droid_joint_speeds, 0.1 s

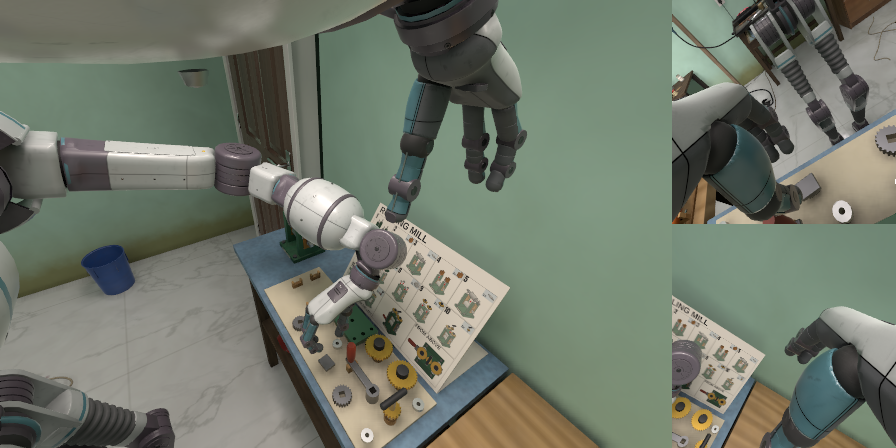R joints 13 120 20 118 -79 60 -140, 579 -381 566, 0 0 -100, 100 0 0, 119, tips 21 -14 152, 30 130 154, 6 130 155. L joints 92 2 -94 74 115 -95 -111, 532 -188 116, -5 0 -100, 100 -5 -5, 39, tips 21 -28 153, 33 -87 154, 9 -88 154. Torso joints 530. Camera 311 -566 721, 46 70 -56, 83 -55 -1

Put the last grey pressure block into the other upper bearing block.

[-0.01, 0.01, 0.00, 0.00, 0.00, 0.00, 0.00, 0.00, 0.000, 0.000, 0.000, 0.000, 0.000, 0.000, 0.000, 0.000, 0.000, 0.00, 0.00, 0.00, 0.00, 0.00, 0.00, 0.00, 0.67, 0.000, 0.000, 0.000, 0.000, 0.000, 0.000, 0.000, 0.000, 0.000, 0.000]
